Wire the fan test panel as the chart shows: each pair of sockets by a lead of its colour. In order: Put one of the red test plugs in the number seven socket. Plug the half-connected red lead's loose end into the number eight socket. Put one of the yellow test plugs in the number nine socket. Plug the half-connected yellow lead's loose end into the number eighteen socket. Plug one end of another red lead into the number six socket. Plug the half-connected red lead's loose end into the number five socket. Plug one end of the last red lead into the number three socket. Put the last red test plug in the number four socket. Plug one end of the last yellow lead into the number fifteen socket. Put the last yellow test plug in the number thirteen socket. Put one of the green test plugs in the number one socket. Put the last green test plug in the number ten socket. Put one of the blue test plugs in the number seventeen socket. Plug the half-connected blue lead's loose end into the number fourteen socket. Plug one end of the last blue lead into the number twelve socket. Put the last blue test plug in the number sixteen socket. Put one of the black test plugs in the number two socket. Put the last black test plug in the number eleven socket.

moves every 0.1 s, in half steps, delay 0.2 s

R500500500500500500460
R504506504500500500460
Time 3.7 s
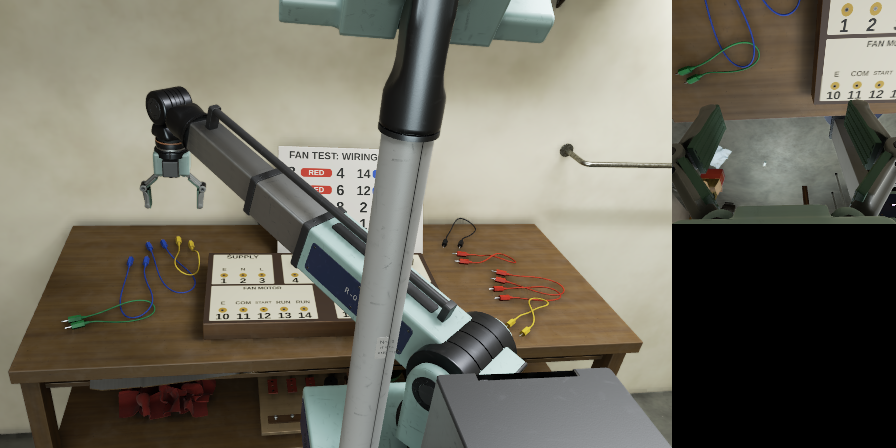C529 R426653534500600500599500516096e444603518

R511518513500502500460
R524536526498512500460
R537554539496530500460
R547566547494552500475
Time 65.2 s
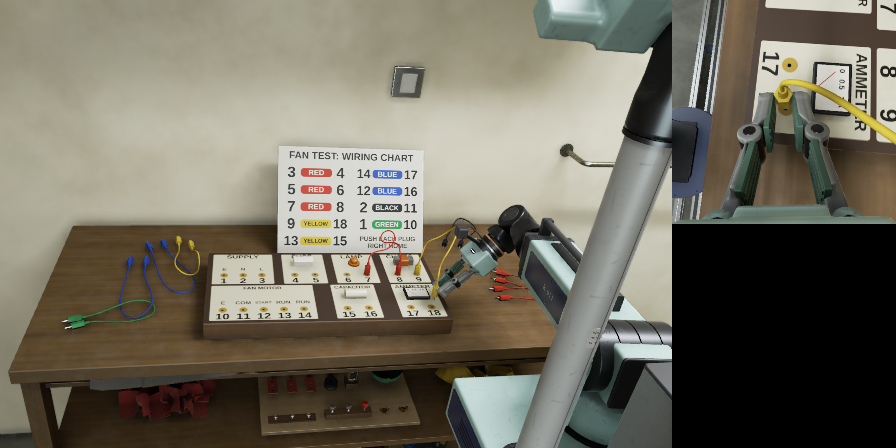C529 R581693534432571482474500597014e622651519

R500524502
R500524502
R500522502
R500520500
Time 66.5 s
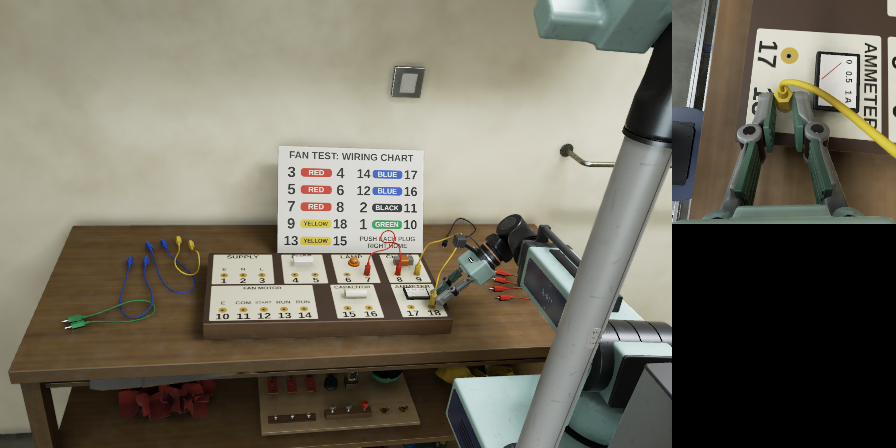C529 R581699534431570482474500597014e622656520

hold
hold
hold
R498512500
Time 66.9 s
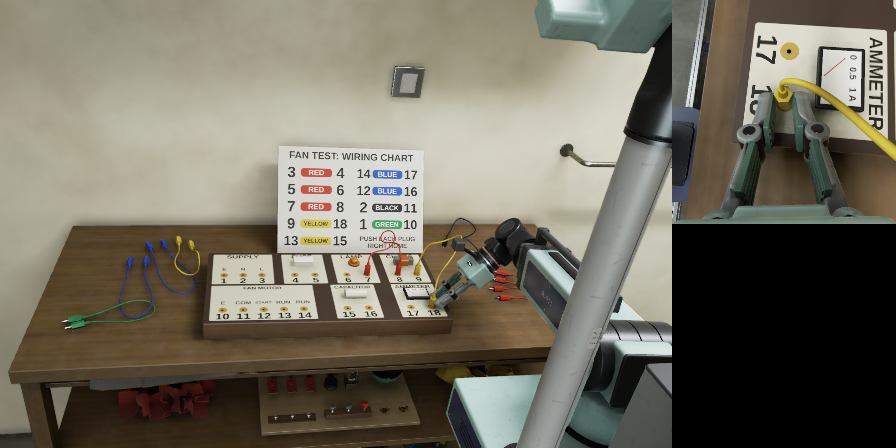C529 R581702534431570482474500597014e622658520

R498506500500500496500
R498502500
R498498500500500498500
hold
hold
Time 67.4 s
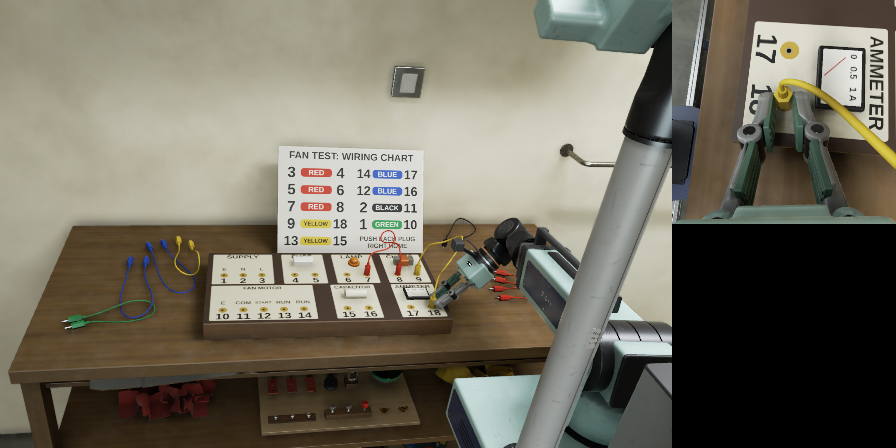C529 R581702534432571482474500597014e622658520

hold
R500498500500500500514
hold
hold
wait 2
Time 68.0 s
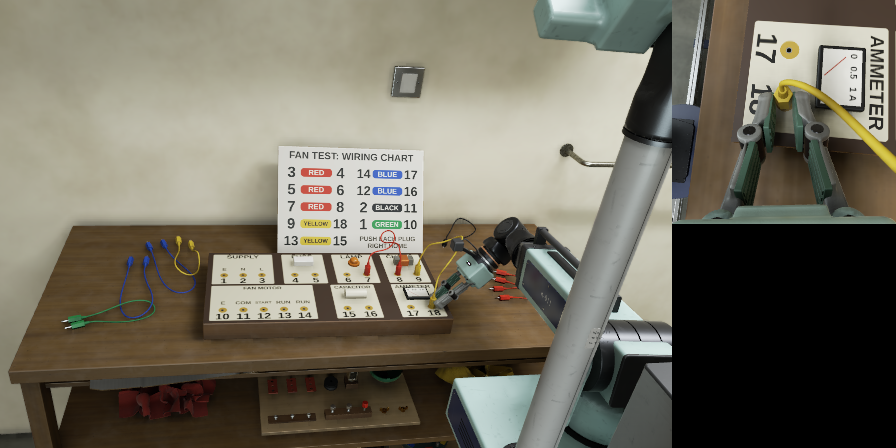C529 R581702534433572482474500597014e621658520

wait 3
R510490503
R524476506
R547450515
R568430527500498498500
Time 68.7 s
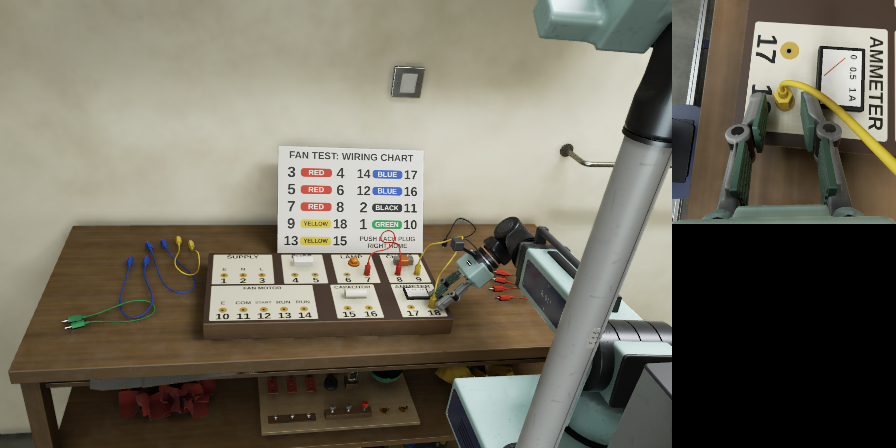C529 R581701534433572482474500597028e622657520

R589420544503502490500
R600424555505510480500
R595442555506530468500
R581460548505550458500
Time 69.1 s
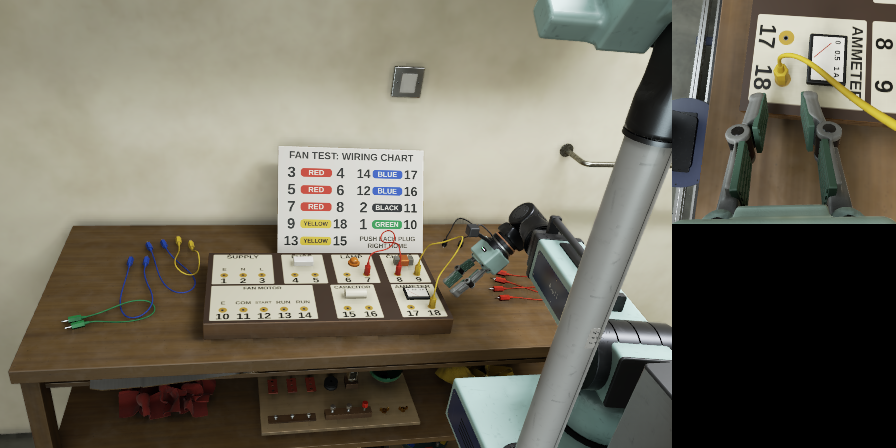C529 R591692538434573482474500597028e629649523

R564476536501566454500
R552484530499576454500
R544490525495580458500
R541494521493582459500
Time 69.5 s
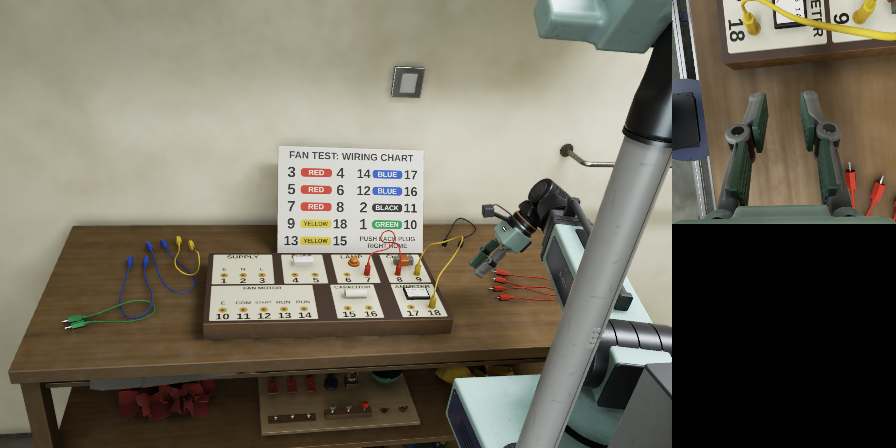C529 R605683546447585497496501600028e634637523

R537498521488582463500
R535500518484582465500
R535502518480584471500
R535504518478584474500
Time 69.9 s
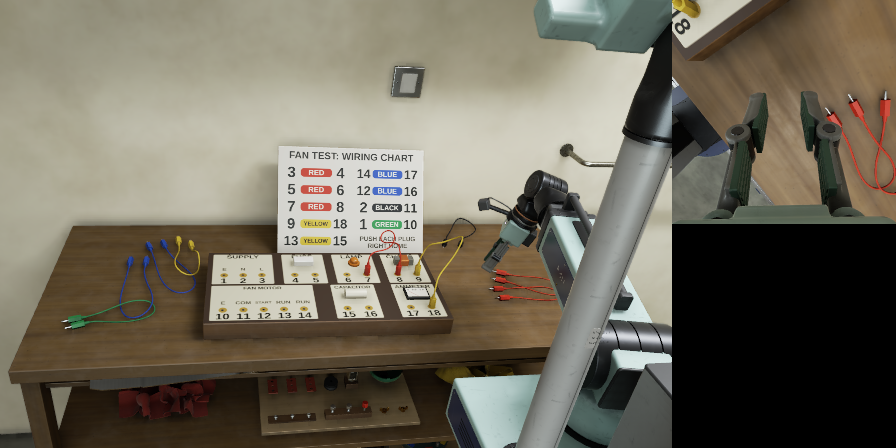C529 R612682550471595512541501591028e628632518

R535506518477584478500
R533508518475586482500
R533510516475586486500
R535510514473586488500
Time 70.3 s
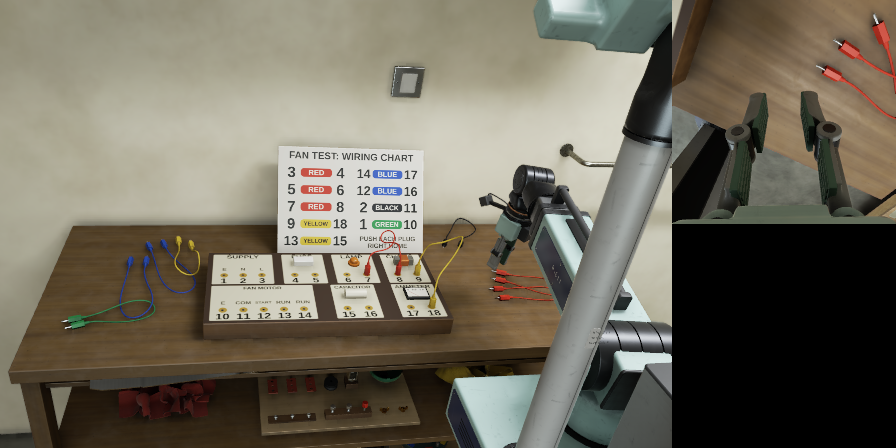C529 R618683553492599509578501563028e624630523

R535512514472586492500
R537512517472586496500
R537512517472586500500
R537512517472586502500
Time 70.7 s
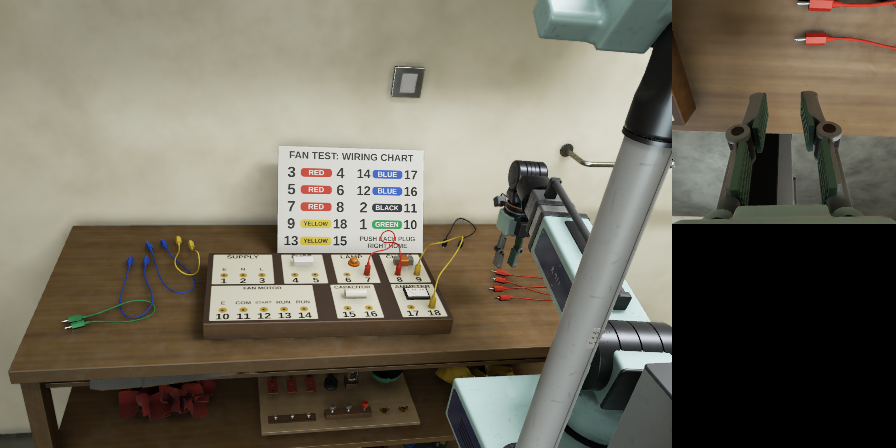C529 R623684555500600496598501518028e624631533

R539512515470586506500
R539512515469584510500
R543514517471584516500
R543514517471582520500
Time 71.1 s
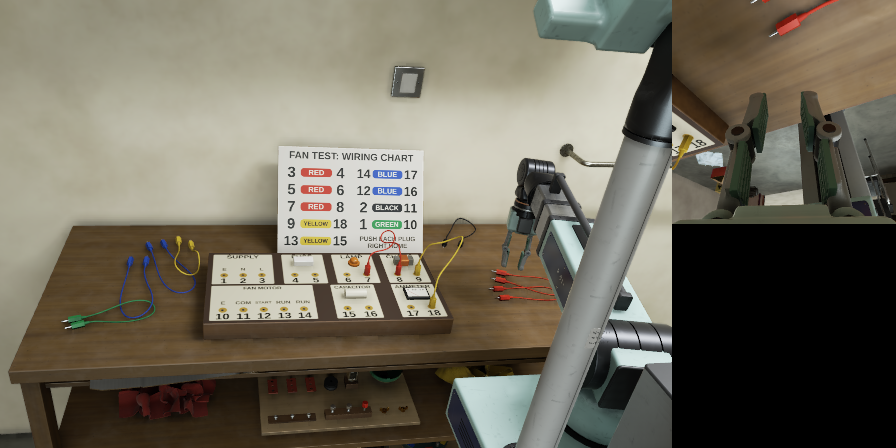C529 R629686558495598482597500476028e632633544

R545514517472582526500
R547514517472580530500
R553516518476578534500
R559518520477574539500
